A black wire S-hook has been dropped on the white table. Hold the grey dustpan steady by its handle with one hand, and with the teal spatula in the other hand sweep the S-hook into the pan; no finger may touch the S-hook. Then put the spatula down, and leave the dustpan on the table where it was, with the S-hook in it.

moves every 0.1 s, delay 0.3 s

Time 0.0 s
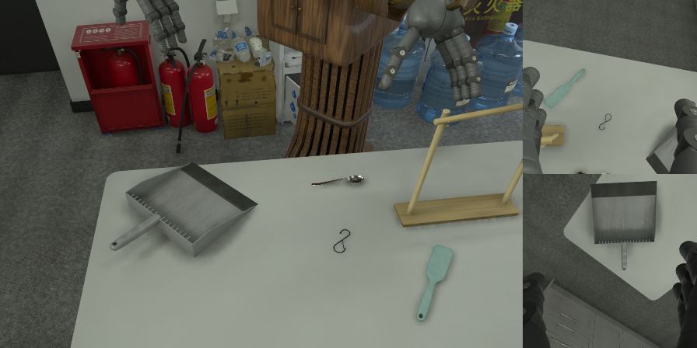C544 R450595451500600500578500437126t500425645i523574647m500574647r477574647e473566529 L573603413492573432403479489126t500576645i523426647m500426647r477426647e657581480

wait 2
R499501497499503500500
R497504493497507500500
R495507489495511500500
R493509486494515500500e496509497
R492510483493519499500e492520495
R490512480491522498500e492521494 L500499501
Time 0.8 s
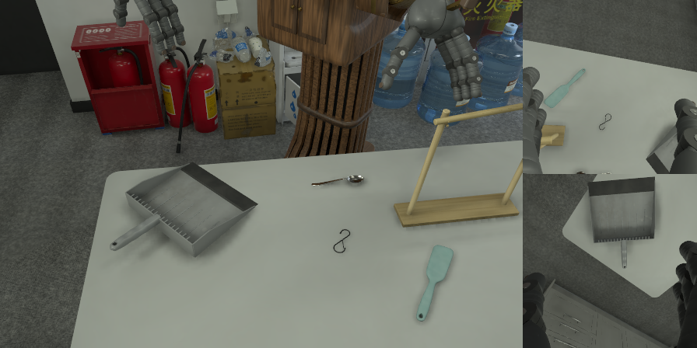C544 R449596450500600498575499433126t500425645i523574647m500574647r477574647e473568528 L574603413492573432403479489126t500576645i523426647m500426647r477426647e657581480

R489512479490523497500e492520495
R490513480490524496500e492522494
R490512481490524496500e492522494
R491511482491523495500e495522496
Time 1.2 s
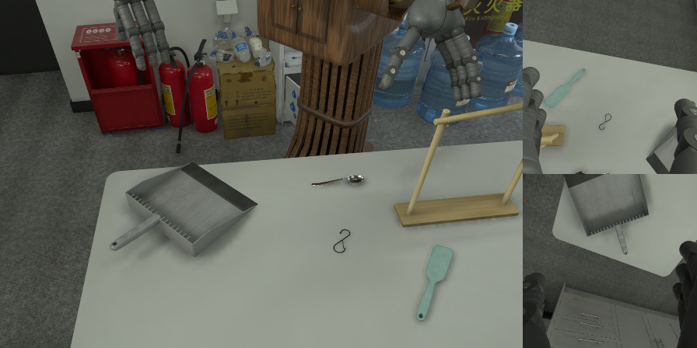C544 R446600442500599487553490416126t500425645i523574647m500574647r477574647e470573526 L574603413492573432403479489126t500576645i523426647m500426647r477426647e657581480

R492510484492520495500e496520497
R492509487493517496500e496518497
R493507490494514496500
R496503494495510497500
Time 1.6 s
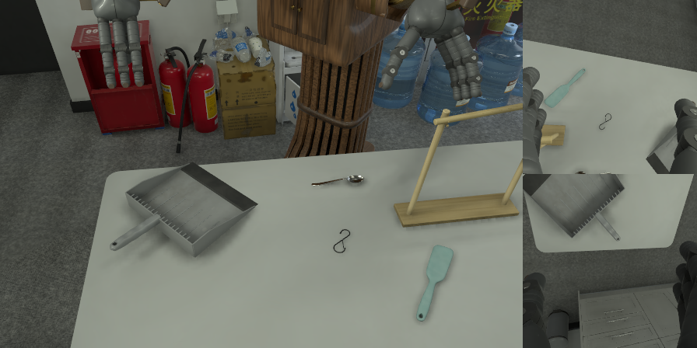C544 R442606434499597474520474405126t500425645i523574647m500574647r477574647e467583524 L574603413492573432403479489126t500576645i523426647m500426647r477426647e657580480

R498501497497505499500
hold
R500500500500500500500
hold
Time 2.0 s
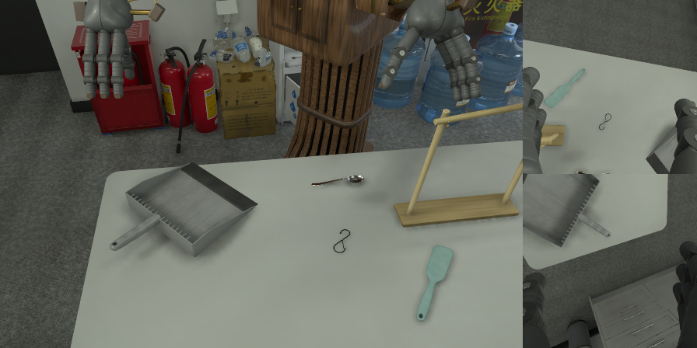C544 R439608429498594466497466406126t500425645i523574647m500574647r477574647e466589523 L573603413492573432403479489126t500576645i523426647m500426647r477426647e657581480

hold
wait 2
R501499501
hold
hold
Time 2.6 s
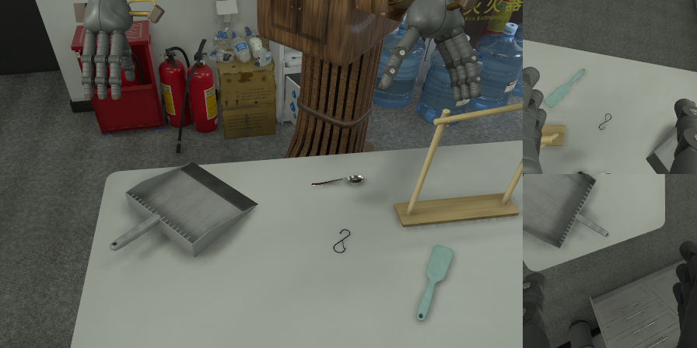C544 R439609429498594465496465406126t500425645i523574647m500574647r477574647e466590523 L573603413492573432403479489126t500576645i523426647m500426647r477426647e657580480

R500499500
Li500497499r500497499
Li500489495r500489495
Li500480489r500480489
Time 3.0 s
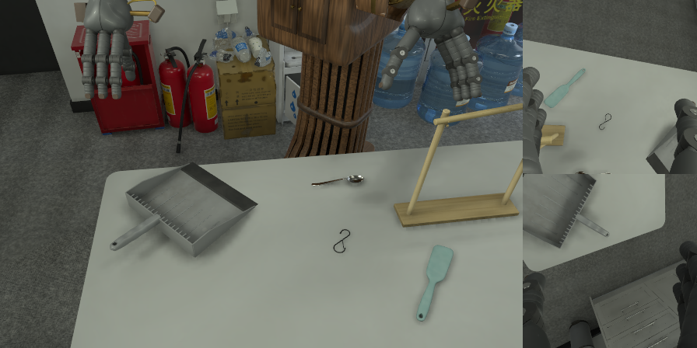C544 R439609429498594465496465406126t500425645i523574647m500574647r477574647e466591523 L573603413492573432403479489126t500576645i523426647m500426647r477426647e657580480

Li500481489r500481489
Li500484489r500484489
Li500489491r500489491
Li500493494r500493494
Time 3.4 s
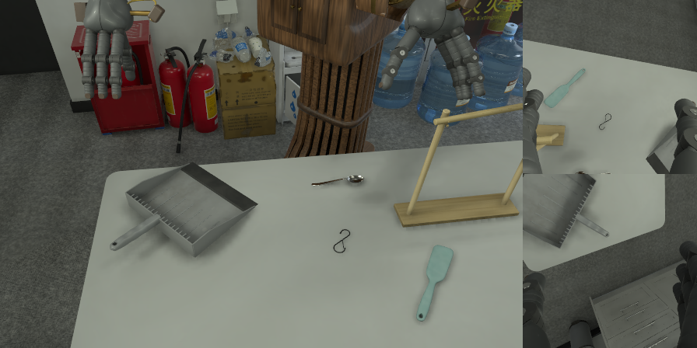C544 R439609429498594465496465406126t500425645i523574647m500574647r477574647e466590523 L573603413492573432403479489126t500576645i523416642m500426647r477416642e657580480

hold
Rt500501500i500499500m500499500r500499500 Lt500498500m500502500
R500502500500502499500t500510500i500490500m500490500r500490500 L500501499t500490500m500510500
R499507499500504497500t500512500i500488500m500488500r500488500 L500504498501501499500t500488500m500512500
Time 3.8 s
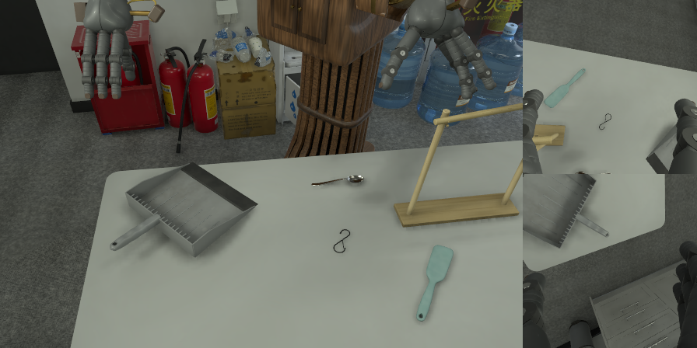C544 R439609429498594465496465406126t500425645i523574647m500574647r477574647e466590523 L573603413492573432403479489126t500576645i523399630m500426647r477399630e657580480

R498514496499508495500t500511499i500489499m500489499r500489499 L499508495503502499500t500489500m500511500
R496521494498512493500t500508499i500490499m500490499r500490499 L498512492505502499500t500492499m500511499
R496526493498515491500t500507500i500489500m500489500r500489500 L498517488507503498500t500493500m500511500
R496527493498516491500t500506500i500488500m500488500r500488500 L498520486508503497500t500494500m500512500
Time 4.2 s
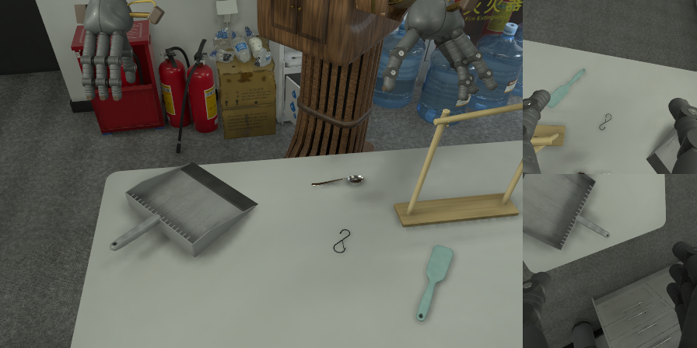C544 R439610428499594465493465407115t500433646i523565647m500565647r477565647e465591523 L574603413492574433403480489115t500568646i523398629m500435647r477398629e657581479

R497527493497516491500t500506500i500488500m500488500r500488500 L499522484509503497500t500493499m500512498
R498527494497516491500t500507499i500488500m500488500r500488500 L502523483509504497500t500493499m500512494
R498527494498516490500t500508499i500488500m500488500r500488500 L504523482510504498500t500492500m500513489
R499526494499515490500t500509500i500495500m500495500r500495500 L507523482510503498500t500492500m500513486
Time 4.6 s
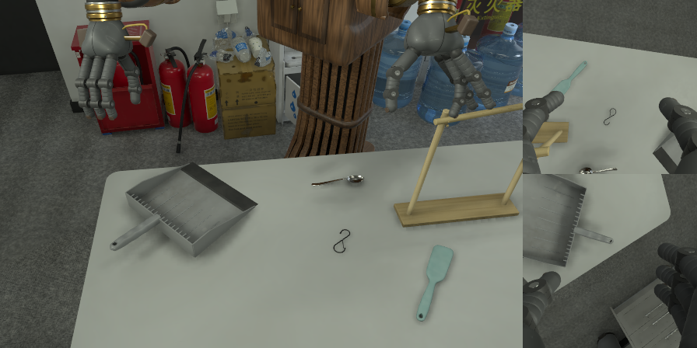C544 R437621425503593462469465412093t500441645i523552647m500552647r477552647e464598522 L573611408492580441402484491093t500559645i523398629m500448647r477398629e654575480

R498525495498515491500t500510500i500495500m500495500r500495500 L509522483510502498500t500491498m500511490
R498524495498516491500t500511500i500497500m500497500r500497500 L511521484510502498500t500490494m500510495
R499524495498516490500t500511500 L512521485510503498500t500490491m500509499
R499523495498516490500t500503500i500497500m500497500r500497500 L512521485509504499500t500490488m500506499
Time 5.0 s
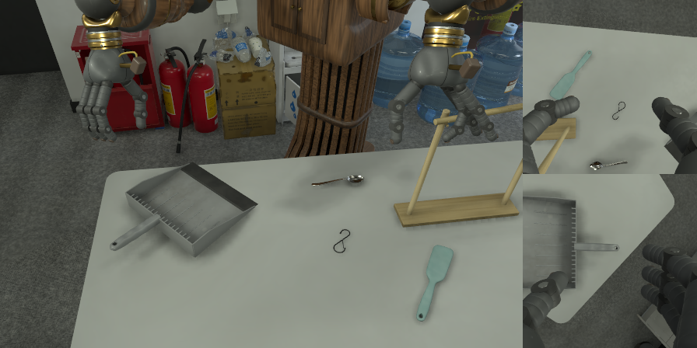C544 R436632423507591459444469423072t500449645i523539647m500539647r477539647e463607522 L575622400492588454401488495067t500551645i523398629m500466636r477398629e649568477

R499522495498516491500t500501500i500499500m500499500r500499500 L512522486509504499500t500489488m500504499
R499520495497516491500t500504500i500498500m500498500r500498500 L513523488509505499500t500490492
R499519495497516491500t500514498i500494499m500494499r500494499 L511524489508506499500t500492496
R499519495498516491500t500503500i500501500m500501500r500501500 L510525490507506499500t500494499m500501500
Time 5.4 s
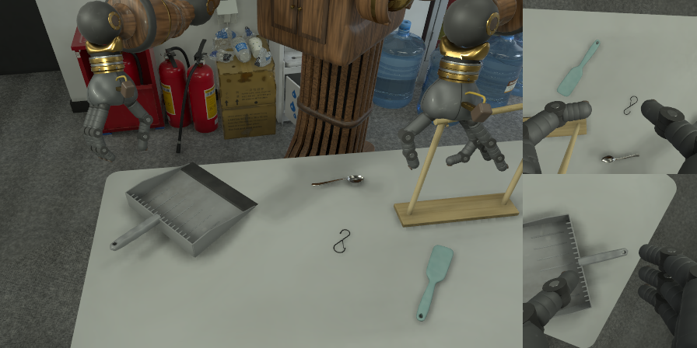C544 R436643420509588454423477440059t500460645i523536647m500536647r477536647e463615523 L579631394492594468400491498043t500538637i523398629m500477631r477398629e644567473

R499517494497516491500i500502500m500502500r500502500 L509526491506507499500t500494500
R499517495497516491500 L508527492505507500500t500495500i500500501m500503499r500500501
R499515496498516492500 L507528494504507500500t500500501i500499500m500500501r500499500
R500515496498516492500 L506529495503508499500t500499500i500501501m500503499r500501501
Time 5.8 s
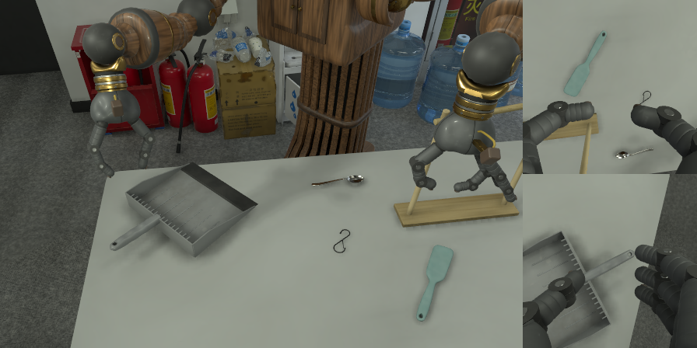C544 R435652418509585449409487461048t500467644i523533646m500533646r477533646e463622524 L584642389492598481400493505031t500527628i523398629m500478630r477398629e638567468

R500515496498516491500 L505529495502508499500t500495498i500503503m500509496r500503503
R499515497497516491500 L504529495502508499500t500498500i500500499m500499500r500500499
R499515498497516491500 L504529497501508498500i500499499r500499499
R499515498498515491500 L504529498501508498500
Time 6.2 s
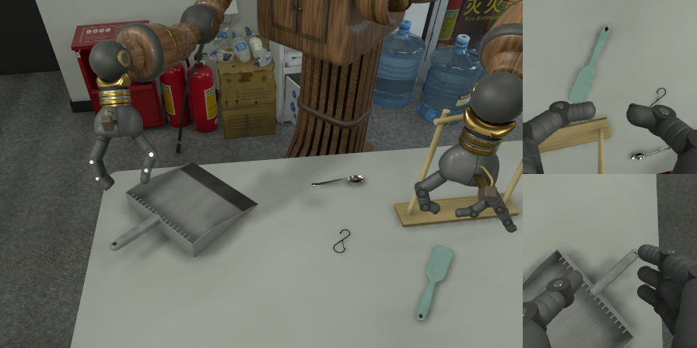C544 R435659415507583444401498485055t500463645i523535646m500535646r477535646e465629525 L588655386491599489402492516027t500524629i523398629m500480630r477398629e633569463

R499514498498515491500 L505529498500507499500
R500514499498516490500 L505530499500507499500
R501513500498516490500 L505529500500508498500
R499514500498516491500 L503529500500508498500
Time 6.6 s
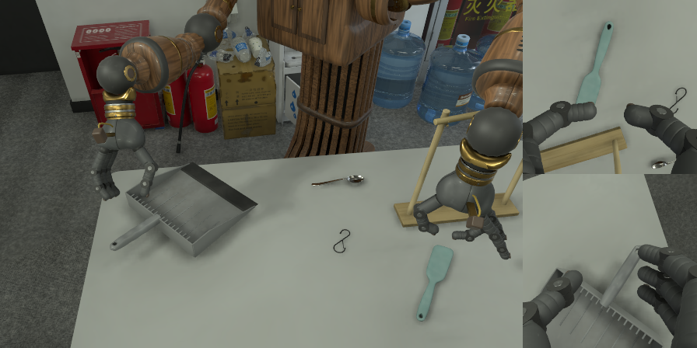C544 R434666414505580440401512509055t500463645i523535646m500535646r477535646e466634526 L589668384492599493404494528024t500522629i523397629m500480630r477397629e627572458

R498515501497516491500 L503529500500508498500
R499514501497515490500 L504528501500507498500
R500513501498515490500 L505524502499506498500
R500512501498514491500 L505520502499505498500
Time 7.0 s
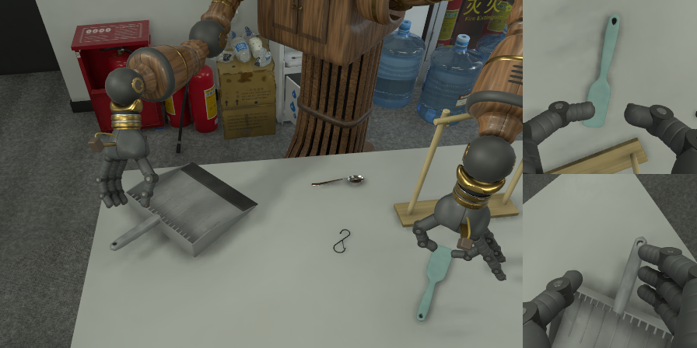C544 R435672413501578437409527531055t500463645i523535646m500535646r477535646e468640528 L592681384493600494408496538025t500522629i523397629m500479630r477397629e623576454

R501510501498511493500 L504514502500504499500
R501507500498507495500 L503509502500503499500
R501503500499504498500 L502504501
R500501501
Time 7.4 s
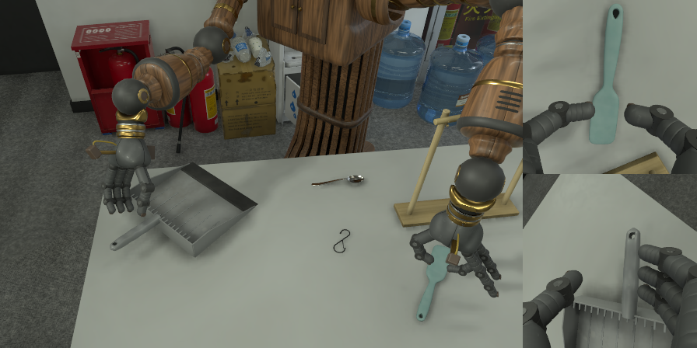C544 R434678414498575434423541549055t500463645i523535646m500535646r477535646e470645529 L593692385496600494412499547025t500522629i523397629m500479630r477397629e618580451

R500499501500500500500
hold
L500500500
hold
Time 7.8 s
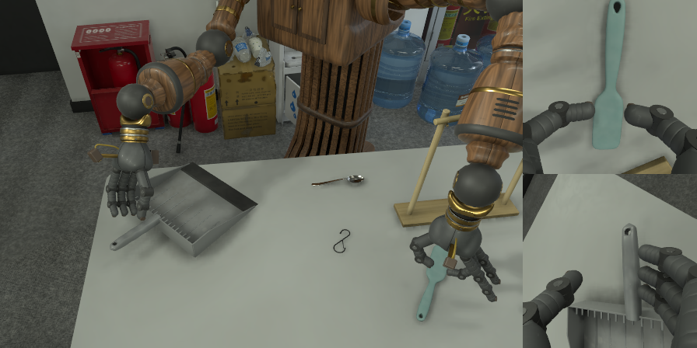C544 R434680414496574433429545554055t500463645i523535646m500535646r477535646e472647530 L594695385497600494413500550025t500522629i523397629m500479630r477397629e617581450

R500500500 L500501500
R500505500e500506500 L500505501e501506500
R500511500e500513500 L500511501e502512501
R500514500e500515500 L500513500e501514501
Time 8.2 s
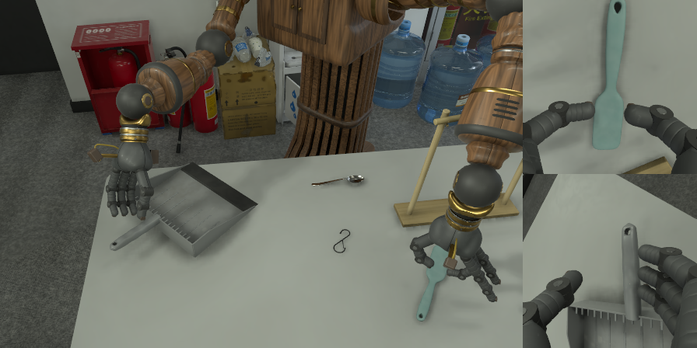C544 R434680414497574433429545554055t500463645i523535646m500535646r477535646e471647530 L594695385496600494413500550025t500522629i523397629m500479630r477397629e617581450

R500507501e500510500 L500508500e500509500
hold
L501499500
hold
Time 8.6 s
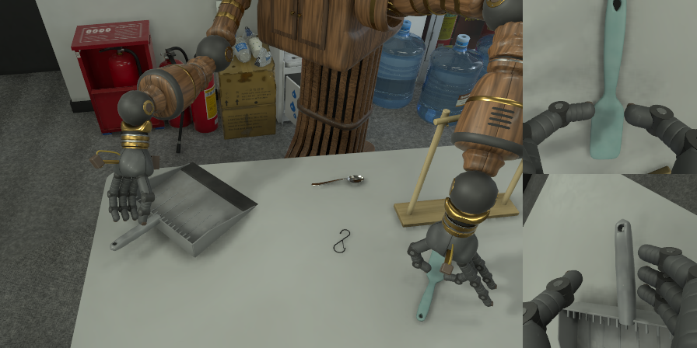C544 R434685414496575433429545554055t500463645i523535646m500535646r477535646e471651530 L594700385497600494413500550025t500522629i523397629m500479630r477397629e617586450

hold
R501500500
R500502500t500505500i500495500m500495500r500495500 L500501500
R498505499499501500500 L499503500
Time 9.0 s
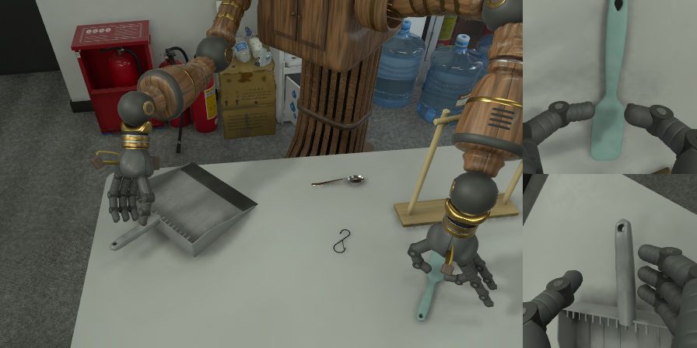C544 R434685414497574433429545554055t500463645i523535646m500535646r477535646e471652530 L594700385496600494413500549025t500522629i523397629m500479630r477397629e617586450

R495509498498501501500t500505500i500495500m500495500r500495500 L497506498501500499500
R494515496497502501500t500505500i500495500m500495500r500495500 L496509497503500498500
R494517493t500505500i500495500m500495500r500495500 L496510497
R496515490499501501500t500505500i500495500m500495500r500495500 L497510498501500499500
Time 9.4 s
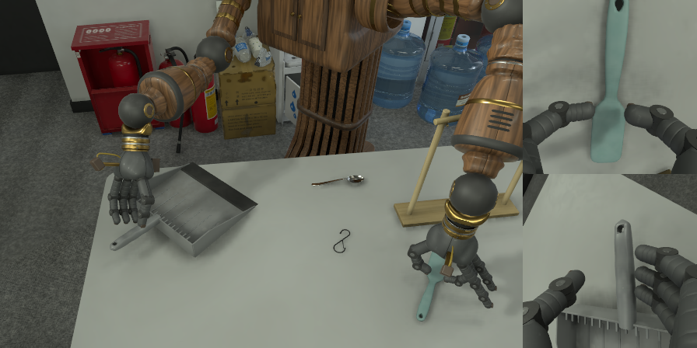C544 R433686413496574433429545554048t500466645i523532646m500532646r477532646e471652530 L594701385497600494413500550025t500522629i523397629m500479630r477397629e617587450

R499510491t500505500i500495500m500495500r500495500 L499508499
R501507495t500506500i500495500m500495500r500495500 L501505500
R500503498t500506500i500495500m500495500r500495500
Rt500506500i500495500m500501500r500495500
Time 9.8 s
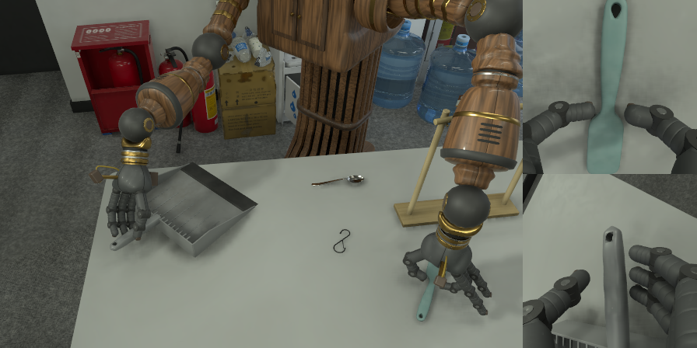C544 R431693410494572431429546554038t500471645i523526646m500526646r477527647e469649529 L592705383499600497413500550025t500522629i523397629m500479630r477397629e609589447

Rt500506500i500495500r500495500
Rt500505500i500495500r500495500 L500500500
Rt500501500i500495500r500495500
Ri500495500r500495500
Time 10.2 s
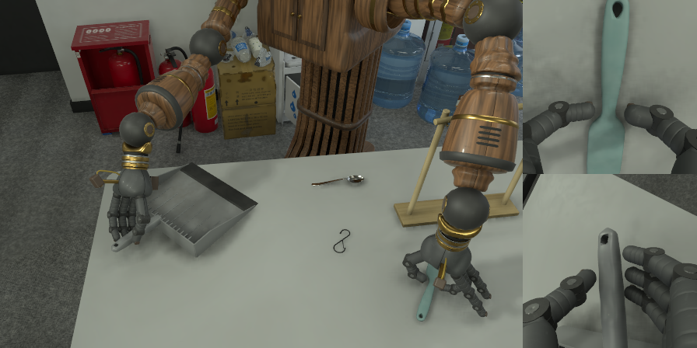C544 R431695409493572431429546554028t500478645i523521646m500523647r477521646e468645528 L593706383499600497413500550025t500522629i523397629m500479630r477397629e608590447

Rt500503499i500499500m500499500r500499500
Rt500509497i500499499m500496499r500499499
R501498501t500514495i500497498m500494498r500497498 L501498502
Rt500514495i500494498m500494499r500494498
